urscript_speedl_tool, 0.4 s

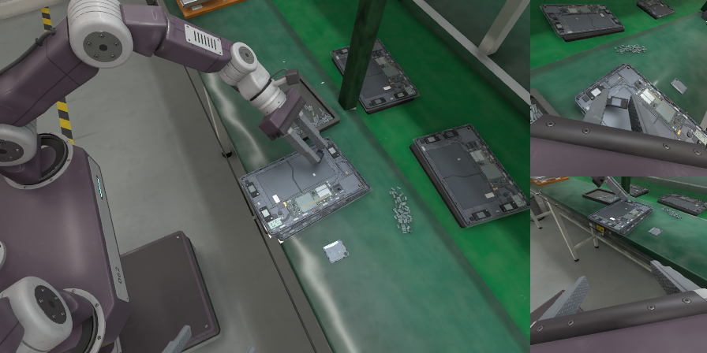R -110 619 26, 33 55 77, 94 -19 -27, 110. L 91 648 427, 65 64 -41, -47 -9 -88, 36. Camera 1456, -4 87 49, 100 5 0

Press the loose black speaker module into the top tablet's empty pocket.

speedl(in_tool([-0.001, 0.000, 0.000, 0.00, 0.00, 0.00]), a=5) # right
rq_move(0) # right
speedl(in_tool([0.035, -0.001, 0.034, 0.62, -0.02, -0.35]), a=5) # left
rq_move(177) # left
